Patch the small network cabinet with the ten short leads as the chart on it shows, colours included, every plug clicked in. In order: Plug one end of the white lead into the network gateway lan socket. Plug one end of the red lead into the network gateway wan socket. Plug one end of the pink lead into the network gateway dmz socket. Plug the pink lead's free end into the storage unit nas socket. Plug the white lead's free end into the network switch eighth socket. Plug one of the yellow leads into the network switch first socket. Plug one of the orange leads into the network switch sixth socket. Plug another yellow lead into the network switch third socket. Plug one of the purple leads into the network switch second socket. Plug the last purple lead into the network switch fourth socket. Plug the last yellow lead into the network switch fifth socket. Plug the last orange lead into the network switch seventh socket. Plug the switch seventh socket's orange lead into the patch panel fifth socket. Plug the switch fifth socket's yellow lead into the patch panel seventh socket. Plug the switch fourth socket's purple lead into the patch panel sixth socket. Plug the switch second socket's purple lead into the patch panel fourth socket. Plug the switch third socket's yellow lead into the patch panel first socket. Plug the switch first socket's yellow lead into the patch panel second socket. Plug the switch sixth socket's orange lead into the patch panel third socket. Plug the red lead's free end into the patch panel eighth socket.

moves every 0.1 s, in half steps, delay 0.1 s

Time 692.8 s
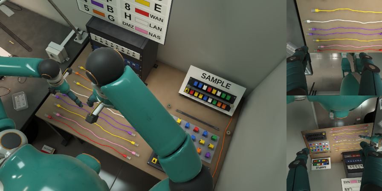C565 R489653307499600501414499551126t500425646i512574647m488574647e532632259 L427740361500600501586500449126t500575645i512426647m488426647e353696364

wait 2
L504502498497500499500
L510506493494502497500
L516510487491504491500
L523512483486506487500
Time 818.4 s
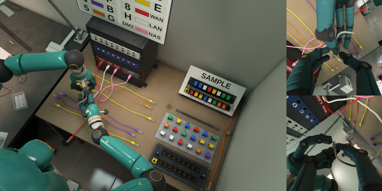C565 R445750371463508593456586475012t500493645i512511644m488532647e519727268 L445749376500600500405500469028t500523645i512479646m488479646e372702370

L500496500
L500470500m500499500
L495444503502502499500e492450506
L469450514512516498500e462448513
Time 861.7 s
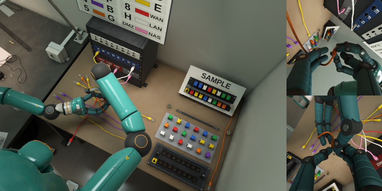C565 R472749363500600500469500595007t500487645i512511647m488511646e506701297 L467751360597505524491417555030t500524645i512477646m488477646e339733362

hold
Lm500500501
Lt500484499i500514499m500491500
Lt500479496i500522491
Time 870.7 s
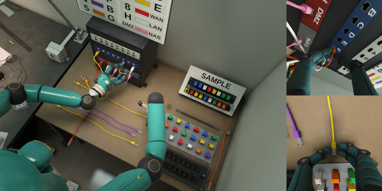C565 R526788352500600501547499588022t500480646i512519647m488518647e516718279 L486742402560499580457415532011t500505645i512487643m488468647e377729358

L505498513
hold
Ri500501500
hold
Rt500499500
Rt500504500i500496500m500496500 L503498510
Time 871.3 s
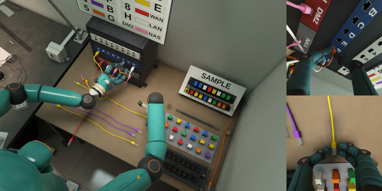C565 R526788352500600501547499588022t500480646i512520647m488518647e517718279 L486742402561499580457416532011t500505645i512487643m488468647e377728358

R499504498t500505500i500495500m500494500 L503498514
R499502498t500505500i500495500 L503498519
R500502500t500506500i500494500m500494500 L505498522
Rt500506500i500494500m500494500 L503498523
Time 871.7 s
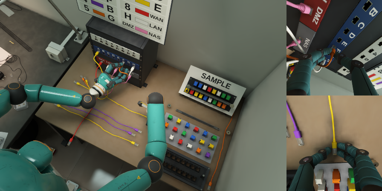C565 R525788352500600500547500588013t500484646i512516647m488514647e517718279 L487742403561499579457416532010t500504644i512486643m488468647e377728358

Rt500506500i500494500m500494500 L503498523
Rt500502499i500498499m500498499
Rt500506497i500496498m500495498
Rt500509495i500493496m500493496 L503500519
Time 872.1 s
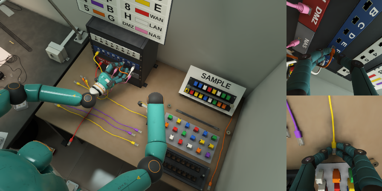C565 R525788352500600500547500588008t500487646i512513647m488511647e517718279 L487742403561500579457416532010t500504644i512486643m488468647e378728358

Rt500511495m500492496
Ri500492497
R502504504m500492497
hold
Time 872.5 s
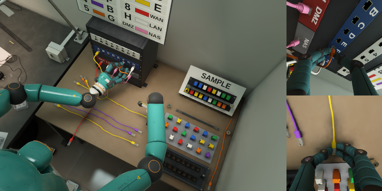C565 R525788352500600500547500588007t500487645i512512646m488511646e516718279 L487742403561500579457416532010t500504644i512486643m488468647e378728358

hold
hold
L504500520
L503502523
L504502529
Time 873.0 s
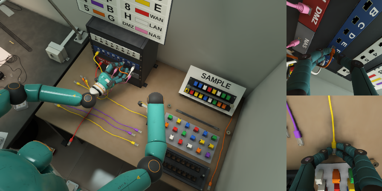C565 R525788352500600500547500588007t500487645i512512646m488511647e516718279 L487742403561500579457416532010t500504644i512486643m488468647e378728358

R502504504 L506500533
L506500533
L506500533
L505500536
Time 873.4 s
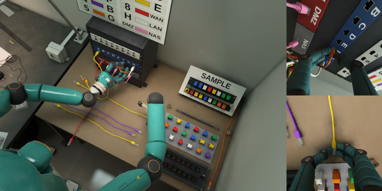C565 R525788352500600500547500588007t500488645i512512646m488511647e516718279 L487742405561500579457416532010t500503643i512485642m488468647e378728358

L505500536
hold
L505502531
L503502514
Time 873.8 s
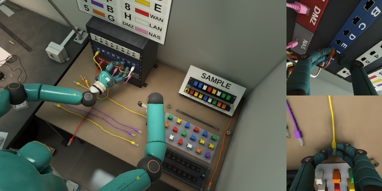C565 R525788352500600501547500588007t500488645i512512646m488511647e516718279 L487742405561500579458416533009t500502643i512485642m488468647e378728358

L501500497e503496501
L500502491
L499500489
L499500489
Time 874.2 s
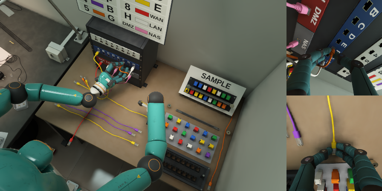C565 R526788352500600500547500588007t500487645i512512646m488510646e516718279 L487742404560499580457415532010t500504644i512486643m488468647e378727358

hold
hold
Lt500518501i500489504m500510500
Lt500535500i500481504m500507500
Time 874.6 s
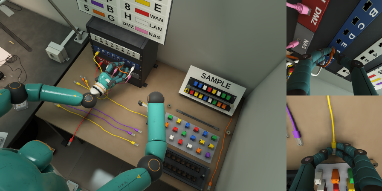C565 R526788352500600500547500588007t500487645i512512646m488511646e516718279 L487742404560499580457415531010t500504644i512486644m488468647e378728358

Lt500537499i500478503m500504500
Lt500518500i500487501m500498500
Lt500500501i500499499
Lt500493501
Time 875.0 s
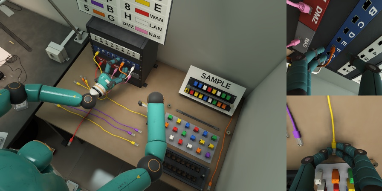C565 R526788352500600500547500588007t500487645i512512646m488511647e516718279 L487742403560499580457415532049t500536645i512467647m488472647e378728358

Li500504500
Lt500497500i500502500
hold
hold
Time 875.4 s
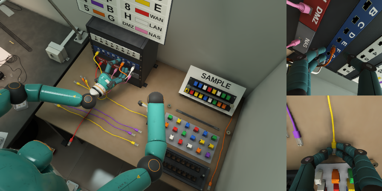C565 R526788352500600500547500588007t500487645i512512646m488511647e516718279 L487742403560499580457415532043t500531645i512470647m488471647e378728358

R500486500 L494500489505500509500
R500456500500498500500 L480500470513500525500
R490428503500492500500e516460496 L474498464520500539500
R470416507500480500500 L475502475523500549500
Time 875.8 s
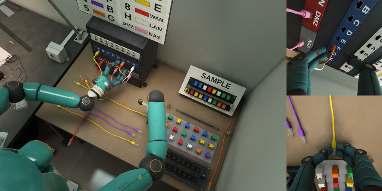C565 R526782352500600500546500589007t500487645i512512646m488511647e517716279 L484742399560501580468409526042t500530645i512471647m488471647e376727359

R445426511500470500500 L480504488525500552500
R422442514498464501500 L481506494527500556500
R408454519498462501500 L482502496529498555500
R402456520500462500500 L483502493529500555500e511454512
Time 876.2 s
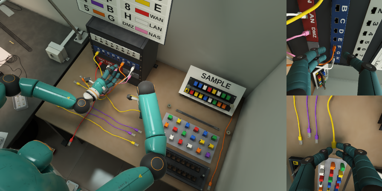C565 R509766356500600500520500598007t500487645i512512646m488511647e518708282 L479743396558510581512401503042t500530645i512471647m488471647e374718364

R406456518500462500500 L474504489525500552500
R406456518500462500500 L454506486523498549500
R404458519498462501500 L437510474
R404458519498462501500 L427508459496500493500
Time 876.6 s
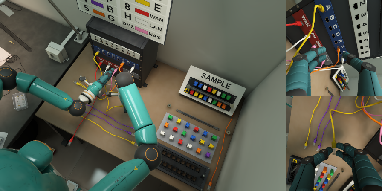C565 R491758359500600500495500600007t500487645i512512646m488511647e514706287 L472744393554514583542410488042t500530645i512471647m488471647e374711366

R412460517501464502500e467476540 L429510447481504469500
R429466515501472502500 L443514444471512459500
R453478509500482500500 L459520447466522457500
R480492504 L469528451463530460500
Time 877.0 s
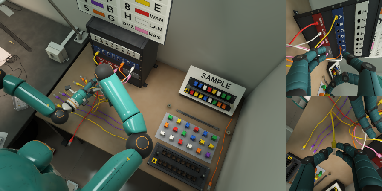C565 R472749363500600500470500595007t500487645i512512646m488511647e506701297 L457747380565514575517401504042t500530645i512471647m488471647e355718368

L475532452464534462500
L475534452465536464500
L487530457465536464500e429522485
L505522466465536464500e449524484
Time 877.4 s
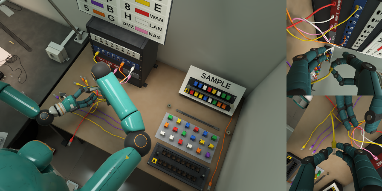C565 R472749363500600500470500595007t500487645i512512646m488511647e505701297 L453753371583511555496403526042t500530645i512471647m488471647e341722367

L522514477467534468500e471530484
L532510488473530474500e490532485
L529504496482520482500e503524489
L515500499491510491500e503510494
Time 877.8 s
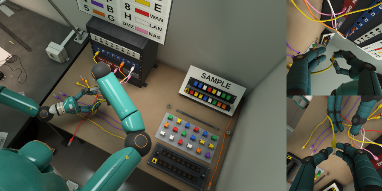C565 R472749363500600500470500595007t500487645i512512646m488511647e506701297 L458756366594502533485414548042t500530645i512471647m488471647e334728363

hold
L500500500
hold
hold
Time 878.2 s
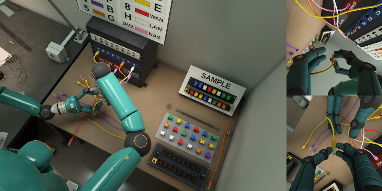C565 R472749363500600500470500595007t500487645i512512646m488511647e505701297 L459756366595500530484415551042t500530645i512471647m488471647e334730363

hold
R499498498
hold
hold
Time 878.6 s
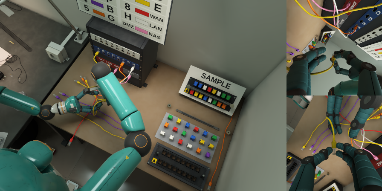C565 R472749363500600500470500595007t500487645i512512646m488511647e506701297 L459756366595500530484415551042t500530645i512471647m488471647e334730363

hold
L507490487503506501500t500495500i500505500m500505500
L514480475505512504500
L519478472505514504500t500495500i500505500m500505500
L524480476505512504500t500496499i500503499m500503499
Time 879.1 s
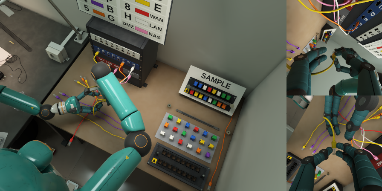C565 R472749363500600500470500595007t500487645i512512646m488511647e506701297 L461753362597501525488414549034t500526645i512474647m488475647e336727364

R500500500 L531488486502508504500t500487496i500510497m500510497
L533494498t500495499i500504499m500504499
L522500502500502500500t500491497i500508498m500508498
L507500501t500507503i500496502m500495502
